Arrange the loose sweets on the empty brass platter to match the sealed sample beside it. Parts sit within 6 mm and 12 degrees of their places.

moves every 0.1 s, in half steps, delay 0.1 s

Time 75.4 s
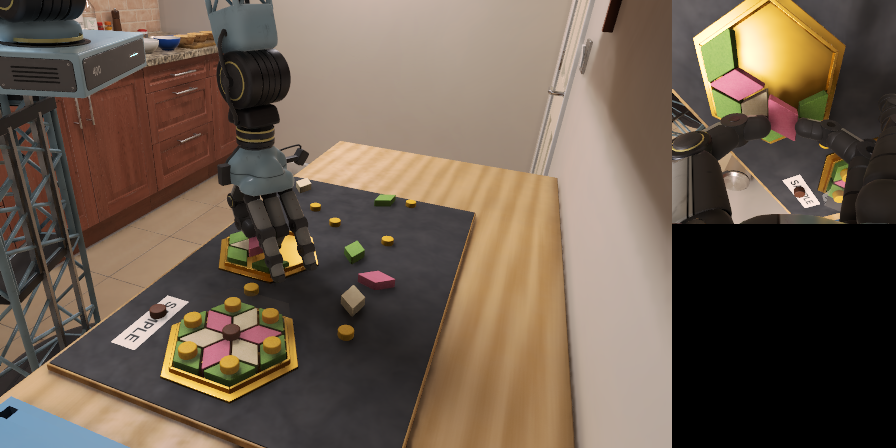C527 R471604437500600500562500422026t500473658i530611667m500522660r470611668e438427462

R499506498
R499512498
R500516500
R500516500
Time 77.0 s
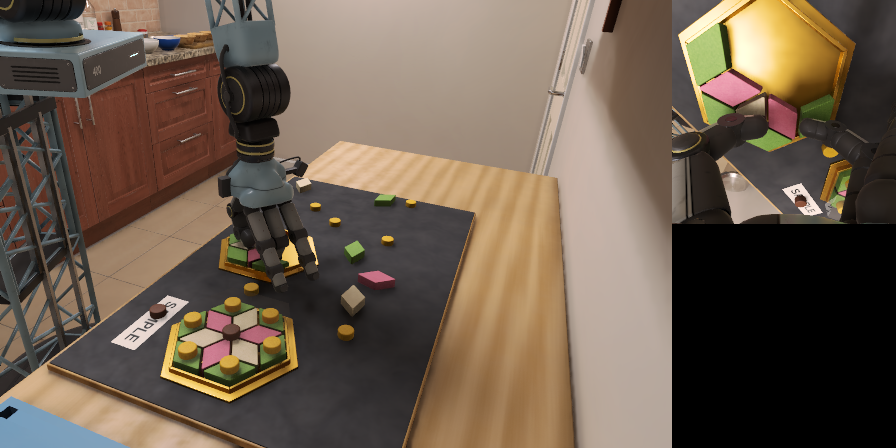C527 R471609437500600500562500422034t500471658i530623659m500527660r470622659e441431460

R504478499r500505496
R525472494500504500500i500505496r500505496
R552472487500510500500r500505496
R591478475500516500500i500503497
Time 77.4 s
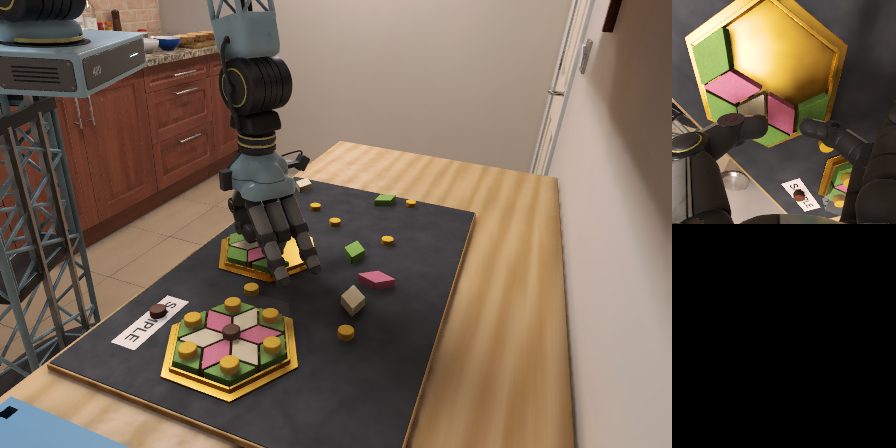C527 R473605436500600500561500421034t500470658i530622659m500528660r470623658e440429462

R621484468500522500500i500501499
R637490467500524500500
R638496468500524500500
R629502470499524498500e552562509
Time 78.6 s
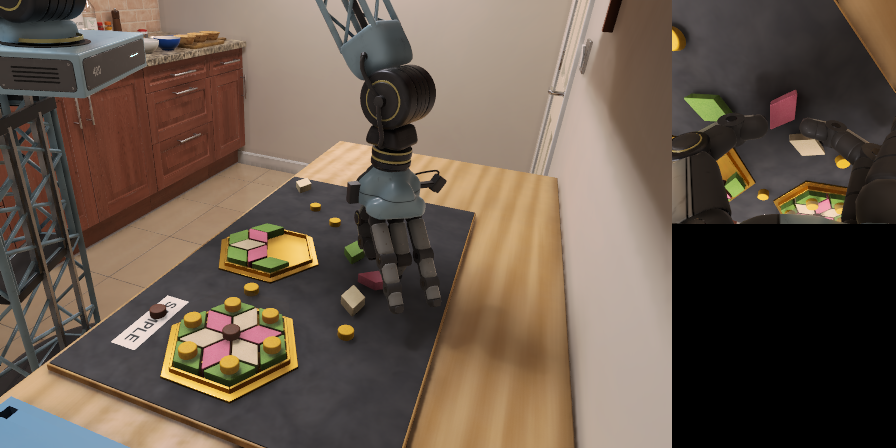C527 R523605424500600500534500406034t500471658i530625657m500528660r470625657e460451469

R498528501
R498530501
R500520500t500502500m500498500
R500512500t500505500m500495500
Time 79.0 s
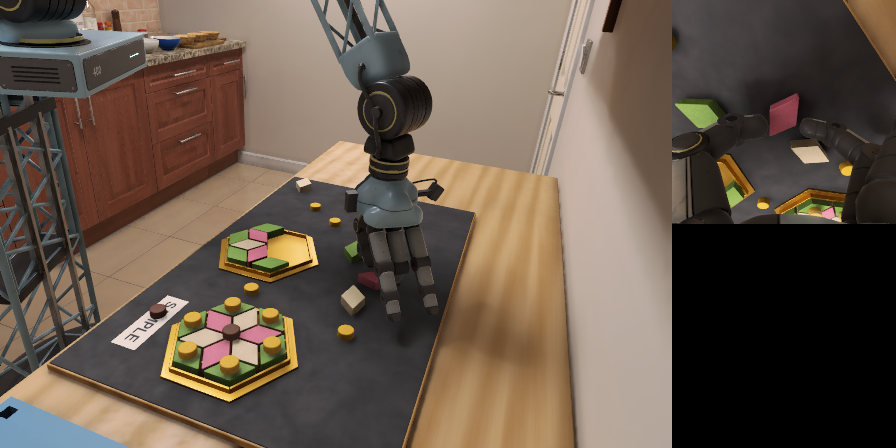C527 R523609424500600500533500406034t500471658i530625657m500528660r470625657e461453469

R500508500
Rt500504500m500495500
Rt500503500m500495500
Rt500500499i500498502m500497499r500498502
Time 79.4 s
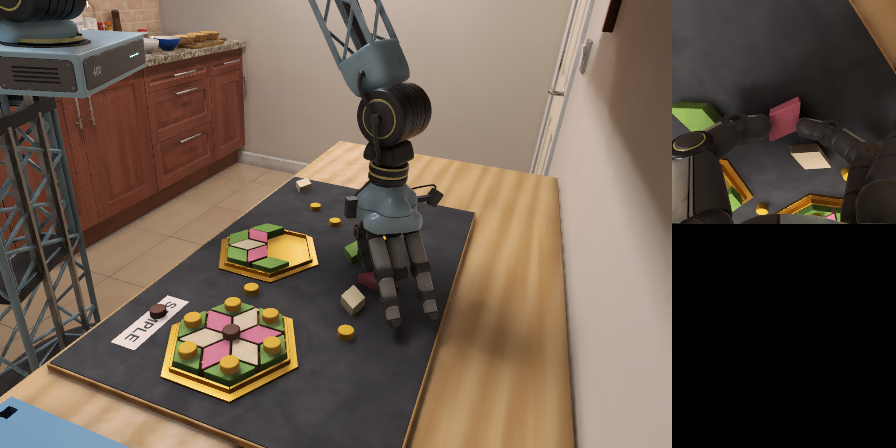C527 R523611424500600500533500406026t500474658i530625657m500524660r470625657e461455468

Ri500494505r500494505
Ri500493506r500493506
Rr500494505
Rt500502499i500494505m500497499r500493505
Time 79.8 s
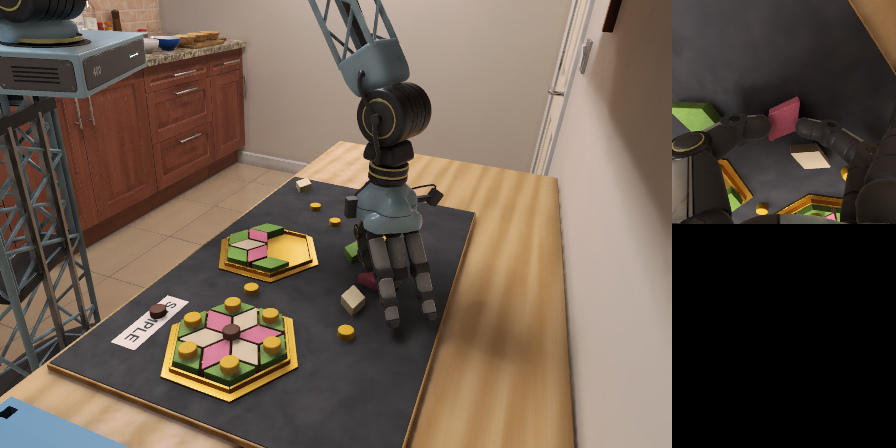C527 R523611424500600500533500406026t500473658i530620661m500523660r470621660e461455468

R498494501i500495504r500494504
R498486501r500495504
R497472502i500499501r500496503
R491462504501498502500i500499500
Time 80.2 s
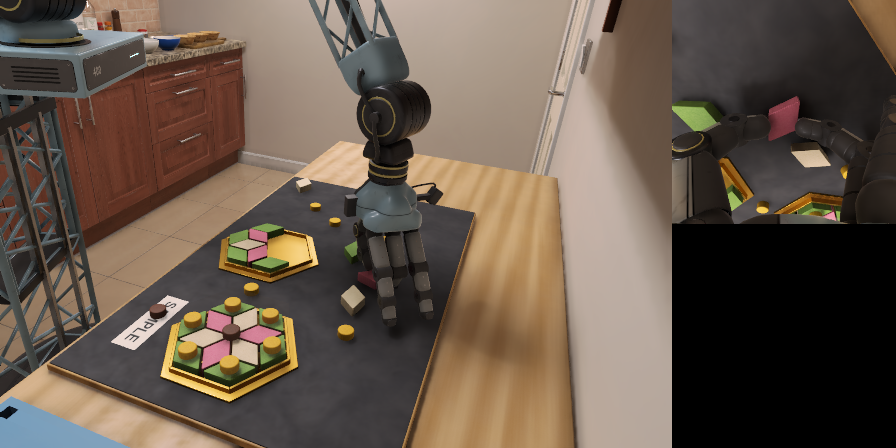C527 R523610424500600500533500406026t500473658i530615665m500522660r470614666e461454468

R478462511501494502500r500498501
R463470520500492500500i500501499r500499501
R438478538500484500500i500497502
R412484552500478500500
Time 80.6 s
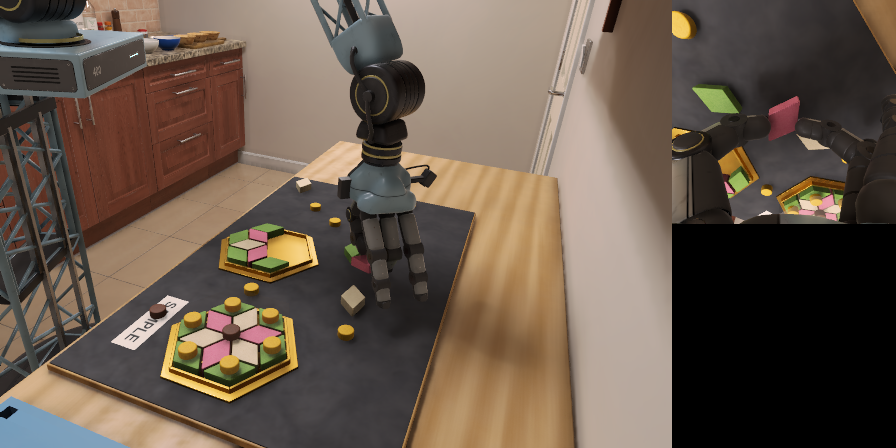C527 R519603426500600500536500407026t500473658i530614666m500522660r470611668e457446470

R398490560501474502500r500500499
R395494560501474502500
R402502559501476502500
R412506552501478502500r500500501
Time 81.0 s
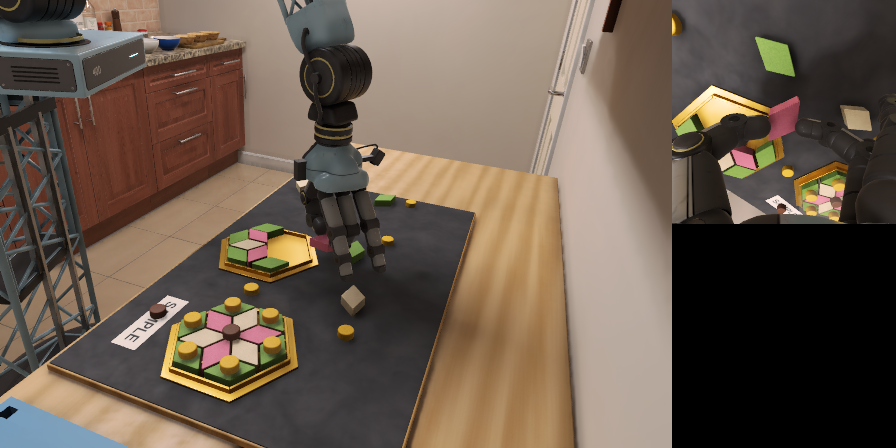C527 R499601438501600500552500414026t500473658i530611668m500522660r470610668e449433472

R432512540501484502500
R455516526501490502500
R478512514501494502500r500503498
Rr500505496
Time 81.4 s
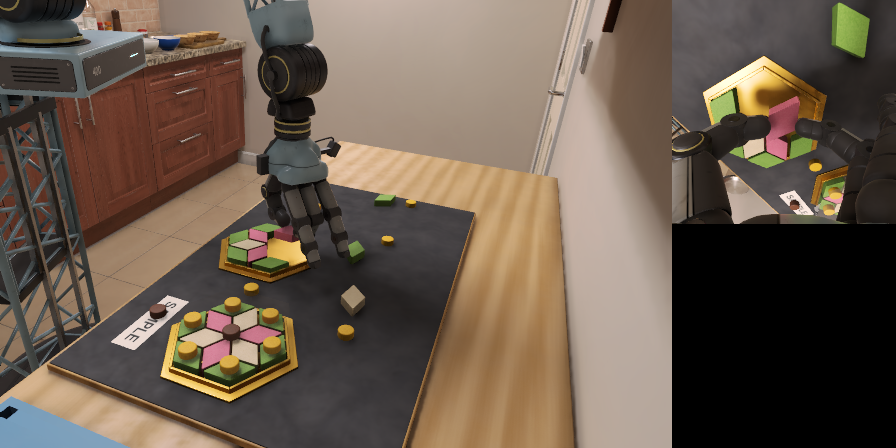C527 R484603446501600500562500421026t500473658i530611668m500522660r470611668e444429472

R500500500
hold
R500502500
R500514500
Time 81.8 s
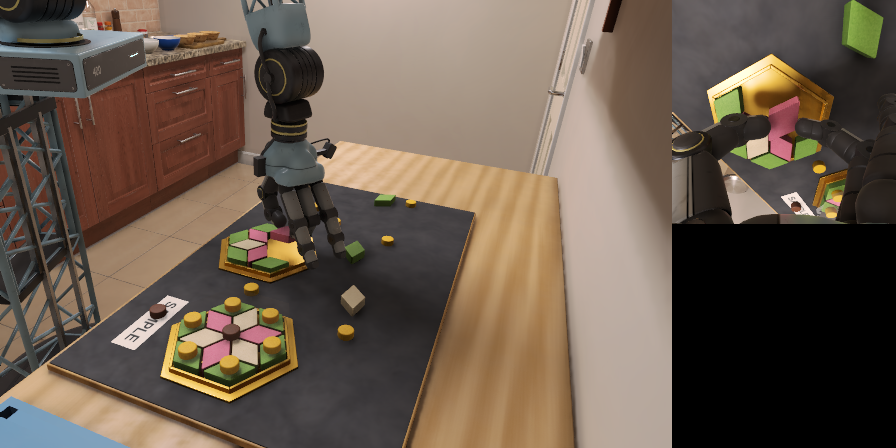C527 R484604447500600500563500422026t500473658i530611668m500522660r470613667e444429471

R502528499
R502530499
R500522500t500502500r500503498
R497514500t500501500m500499500r500501499
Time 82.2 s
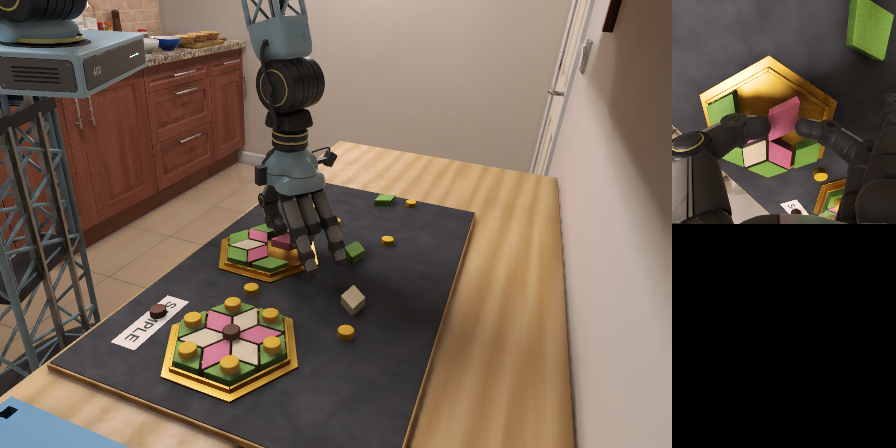C527 R484608447500600500563500422026t500473658i530611668m500522660r470613667e447432470

R500508500t500499500m500501500r500501500
Rr500499501
R500500500t500498500m500502500
Rm500502500
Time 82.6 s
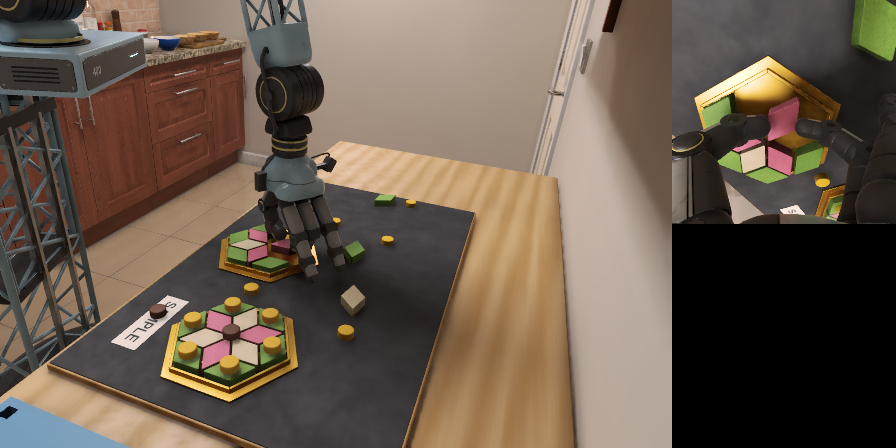C527 R484610447500600500563500422027t500473658i530611668m500523660r470614666e448434469

Rt500497500i500506496m500504500r500504497
Rt500498500i500510493r500508493
Ri500511492m500503500
R500498500i500508493
R500490500i500505496r500508493
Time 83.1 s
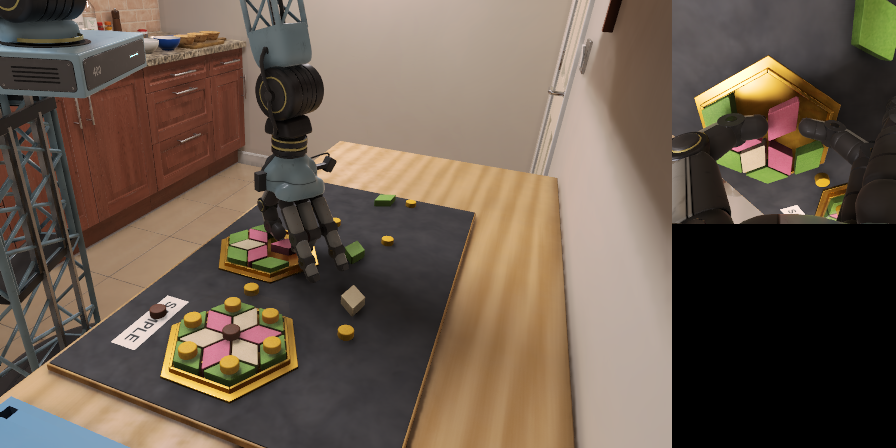C527 R484610447500600500563500422033t500470658i530619662m500527660r470616664e448434469

R503480500i500504496
R520472500500496500500r500508493
R543474501500492500500i500502498r500505496
R574480500500488500500r500505496
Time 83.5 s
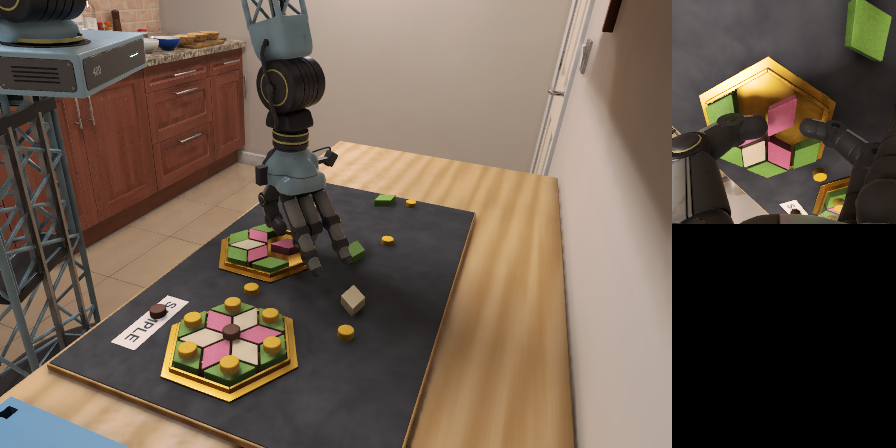C527 R485606447500600500563500423034t500470658i530624658m500527660r470620661e446431471

R599486499500484500500
R605492497500482500500
R596500499500484500500
R572508500500488500500r500502498
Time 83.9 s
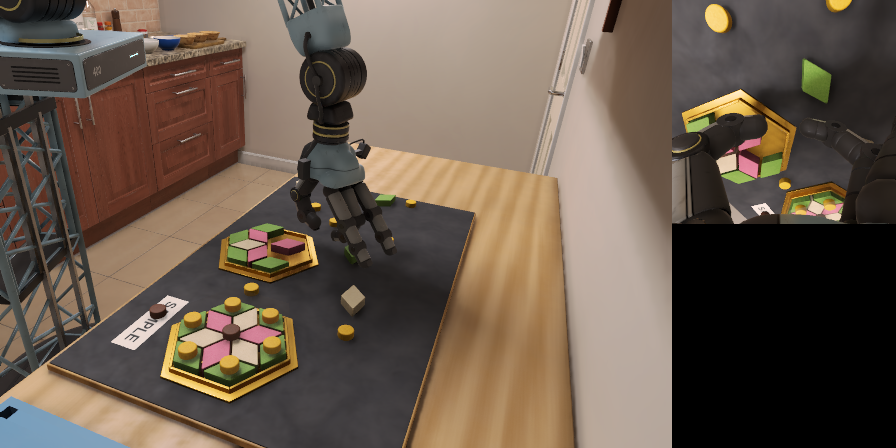C527 R503603447500600500571500430034t500470658i530625657m500527660r470623658e451435474

R550510501499492498500
R524508499
hold
hold
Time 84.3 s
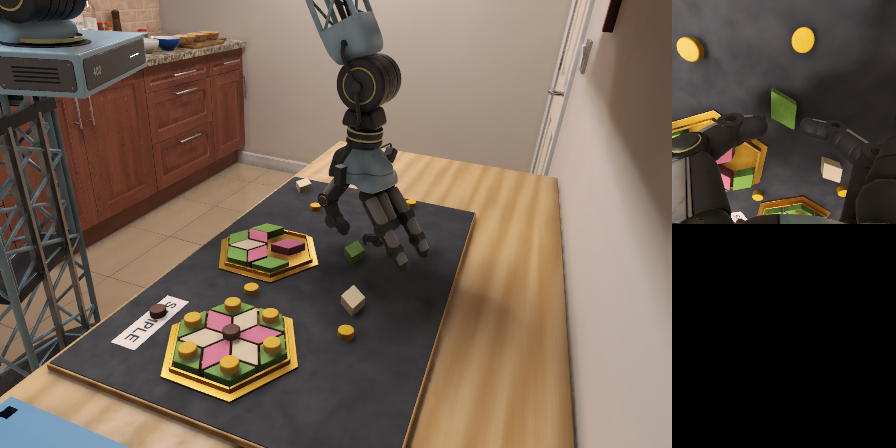C527 R515605447500600500576500435034t500470658i530624657m500527660r470623659e455441475

R498500501
hold
hold
R500514500
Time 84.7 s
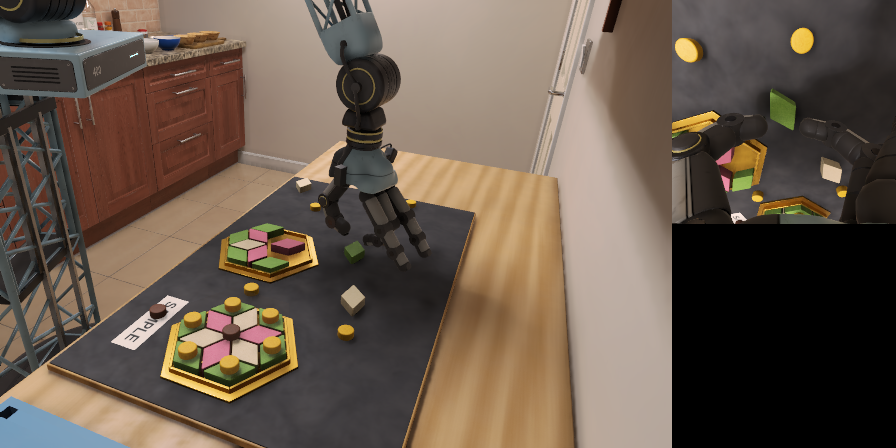C527 R515605447500600500576500434034t500470658i530624657m500527660r470623659e455441475

R500528500
R500532500
R500522500t500502500m500498500r500502498
R498512501t500505500m500495500
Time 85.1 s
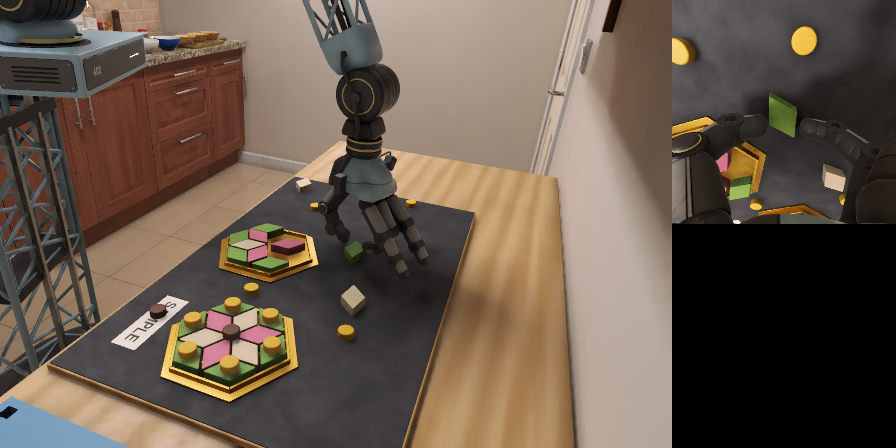C527 R515609447500600500575500434034t500470658i530624657m500527660r470623659e457444474

R498506501
R500502500t500504500m500495500
Rt500503500m500495500
Rt500499499i500499501m500498499r500502498
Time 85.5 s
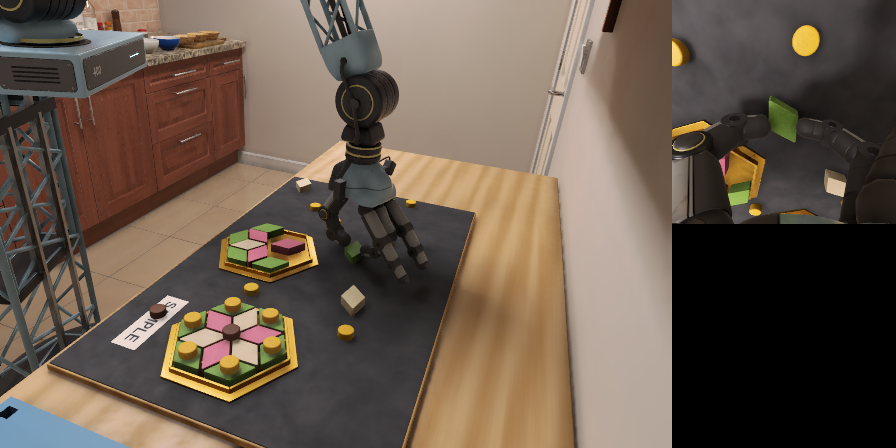C527 R515611447500600500575500434027t500474658i530624657m500524660r470622660e458445474

Rt500500499i500494505m500498498r500499501
Rt500502499i500493506m500496498r500498502
Ri500493506r500497502
Ri500493505m500497500r500497502
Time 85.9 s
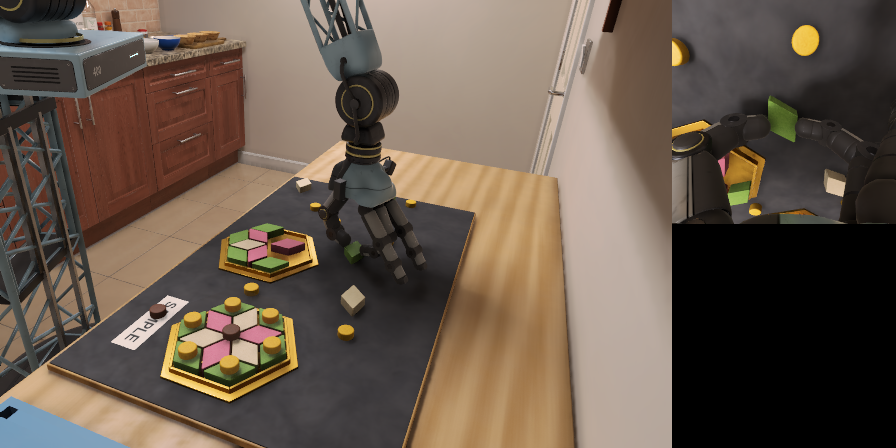C527 R515611447500600500575500434026t500473658i530619661m500522659r470620661e458445474

R500496500
R500488500500498500500i500496503r500495504
R496474501500496500500i500497502r500494504
R492464503500494500500
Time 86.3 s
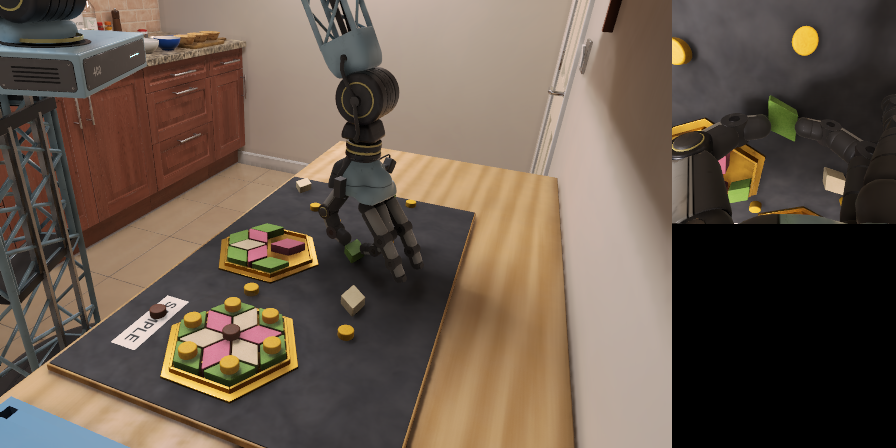C527 R515609447500600500576500435025t500474658i530614666m500522660r470616664e457444474

R486464505500488500500
R476474508500478500500
R455484516501460502500
R437488522501444502500
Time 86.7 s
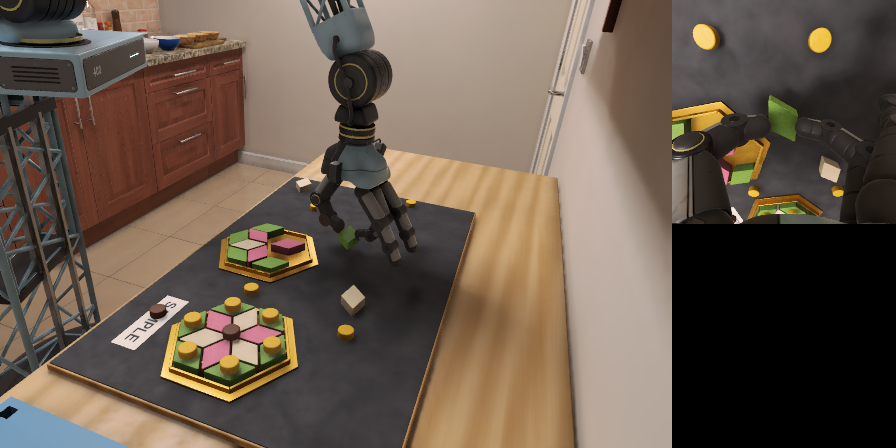C527 R511603448500600500583500445025t500474658i530611667m500522660r470611667e453438474

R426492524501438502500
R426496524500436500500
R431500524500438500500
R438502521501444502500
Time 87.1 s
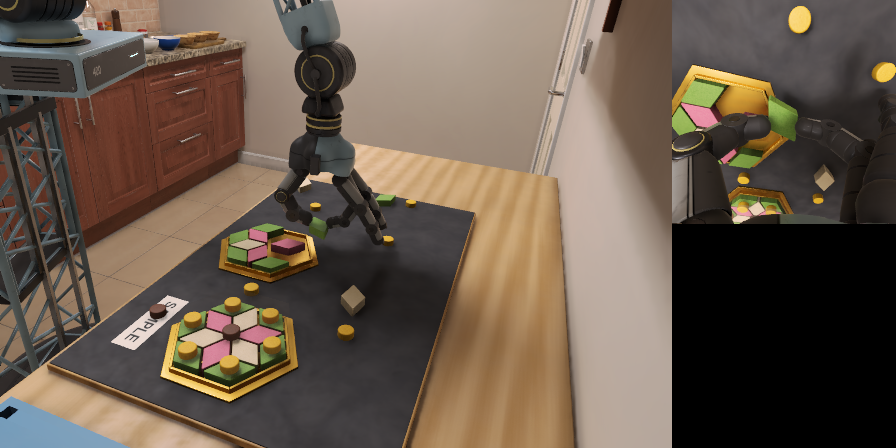C527 R496602453500600500599500487025t500474658i530611667m500522660r470611667e446431470

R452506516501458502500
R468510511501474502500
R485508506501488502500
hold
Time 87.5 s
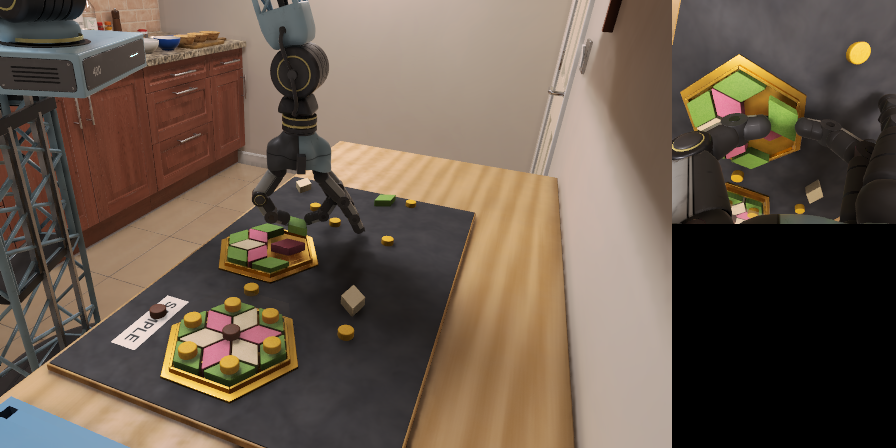C527 R487603456500600500599500514025t500474658i530611667m500522660r470611667e442428467

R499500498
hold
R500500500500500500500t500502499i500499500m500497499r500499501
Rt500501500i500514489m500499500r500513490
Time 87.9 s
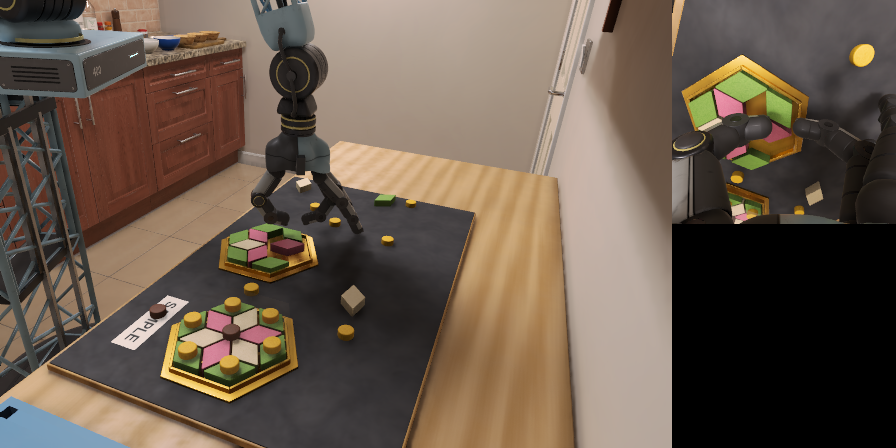C527 R487604456500600500599500515021t500475658i530611667m500520660r470611667e442429466

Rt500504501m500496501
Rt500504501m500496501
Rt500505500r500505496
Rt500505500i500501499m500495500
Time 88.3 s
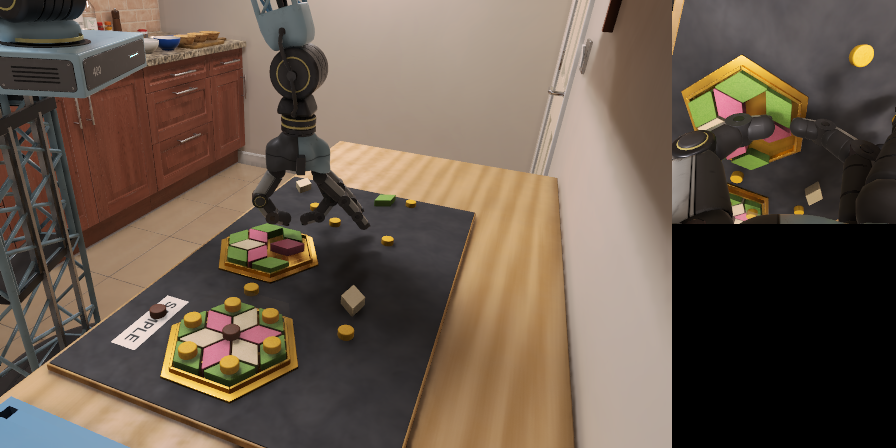C527 R487604456500600500599500515015t500478658i530624657m500516660r470623658e442429466

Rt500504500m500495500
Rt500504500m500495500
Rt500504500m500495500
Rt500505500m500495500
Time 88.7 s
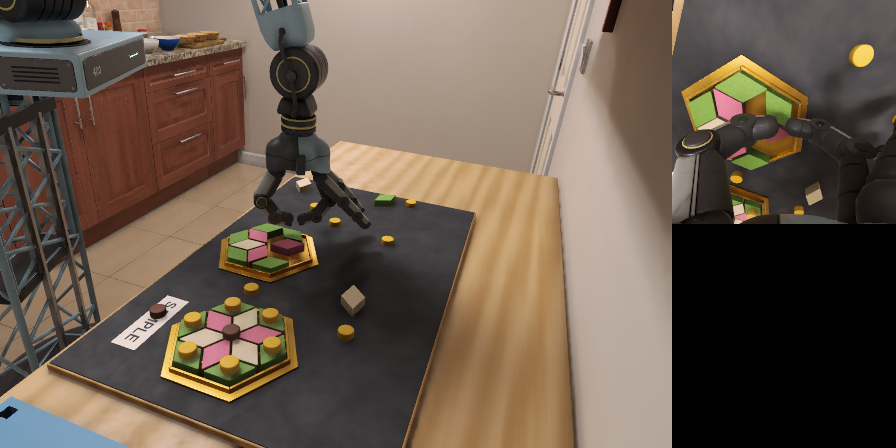C527 R487604456500600500599500515005t500483658i530624657m500511660r470625657e442429466

R498500501t500499500m500506500
R496500501499498498500t500494500m500511500
R493500500t500490500m500514500
R493500500500498500500t500487501m500513500
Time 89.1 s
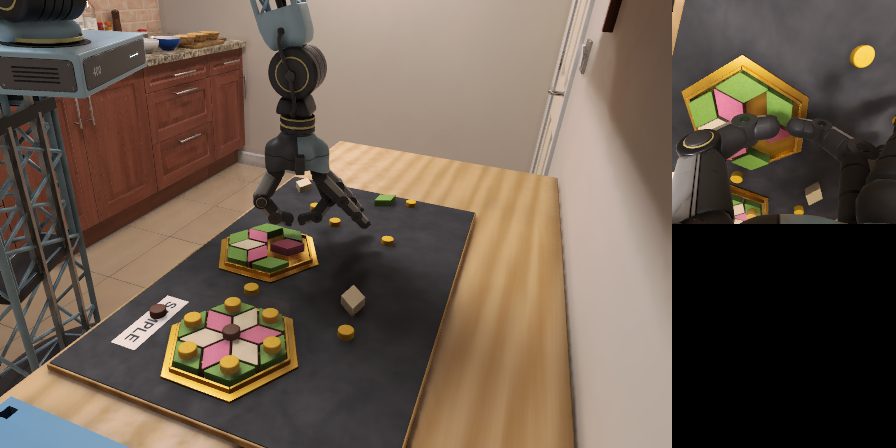C527 R486604456500600500599500516010t500482659i530624657m500515660r470625657e442428467

R493502500m500510500
hold
Rt500496500
Rt500498499
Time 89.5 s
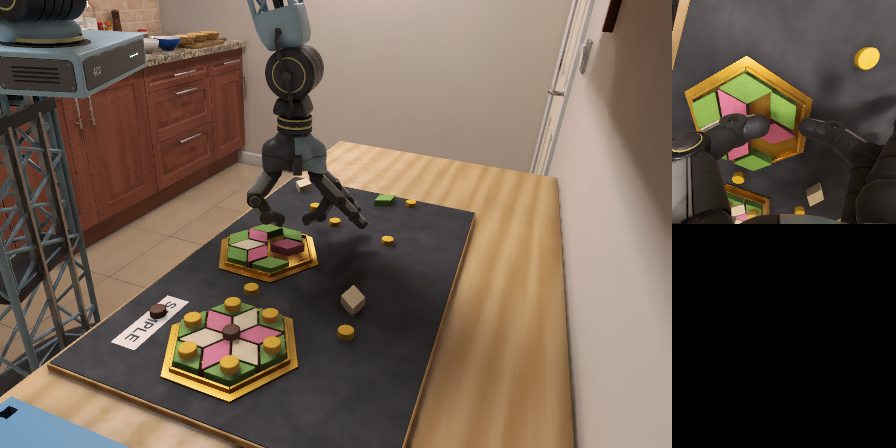C527 R485604456500600500599500516032t500471659i530624657m500527660r470625657e441428466

Rt500499499
R500506500
R500520500
R502530499
R502528499
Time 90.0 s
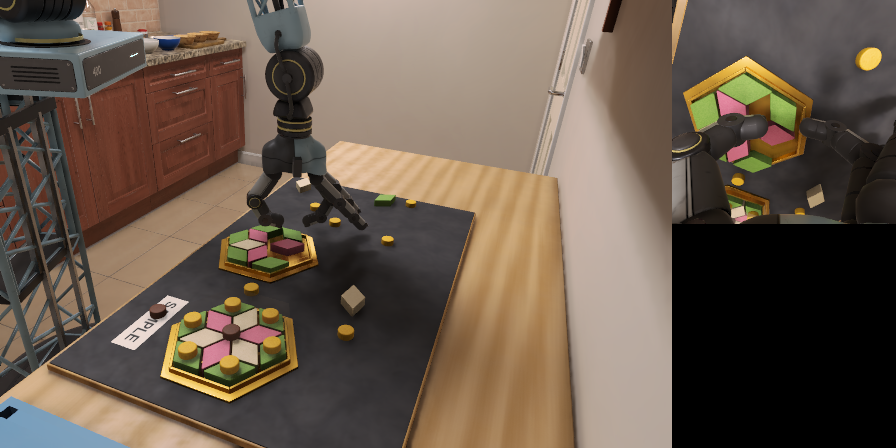C527 R485606456500600500599500516034t500470658i530624657m500527660r470625657e443430466

R500518500t500503500m500497500
R498510501t500506500m500495500
R500504500m500495500
Rm500495500
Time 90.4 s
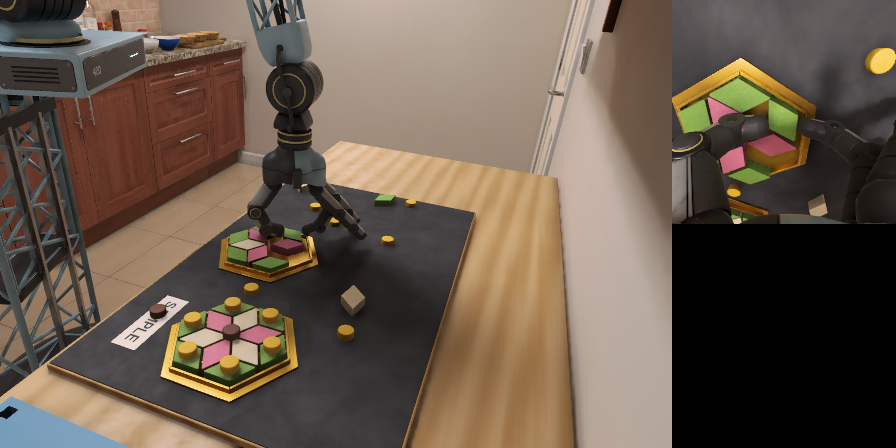C527 R485610456500600500599500516030t500472658i530624657m500525660r470625657e445433465

Rt500499499m500498499
Rt500499499i500496504m500496498r500497502
Ri500494505r500495504
Rt500502499i500493506r500494505
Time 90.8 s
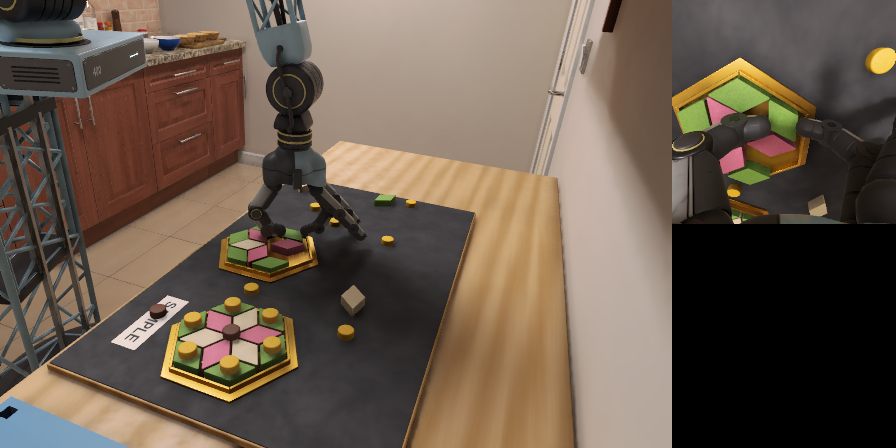C527 R485610456500600500599500516026t500473658i530623658m500523660r470623659e445433465

Ri500493505r500492506
R500498500i500493505r500492506
R500494500i500493505r500493505
R500484500r500495503
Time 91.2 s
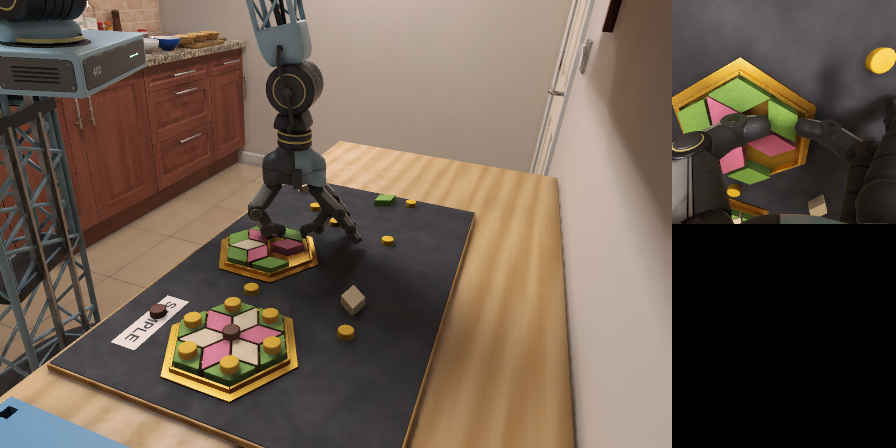C527 R485610456500600500599500516026t500473658i530615665m500522660r470614665e445433465

R502470499
R503466500
R503476500
R504490499
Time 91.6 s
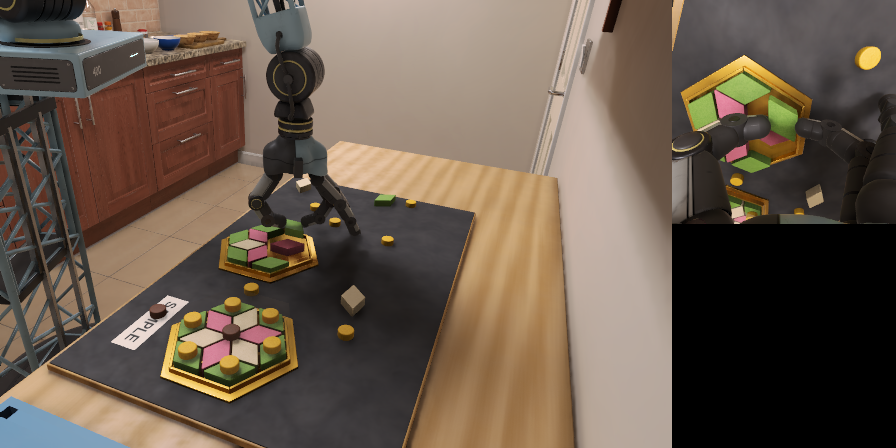C527 R486604456500600500599500516026t500473658i530611667m500522660r470610667e442429466

R506498498
R506500498500502500500
hold
hold
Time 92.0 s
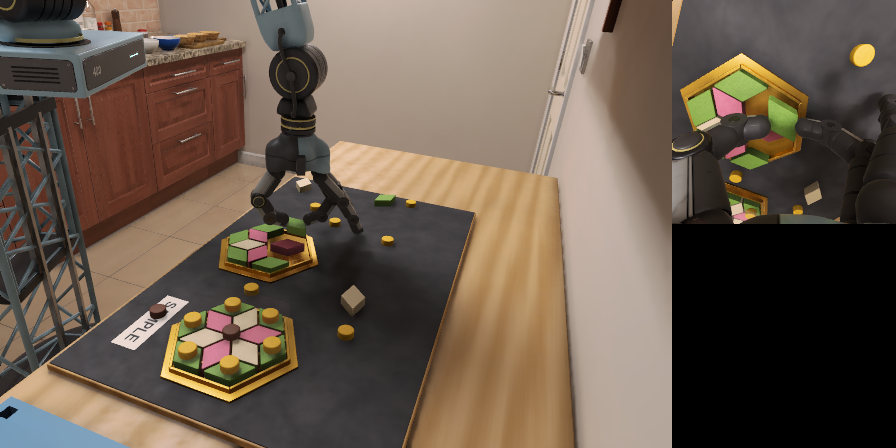C527 R487604456500600500599500515026t500473658i530611667m500522660r470610667e442429466

hold
R500506500
R500514500
R500520500
R500520497
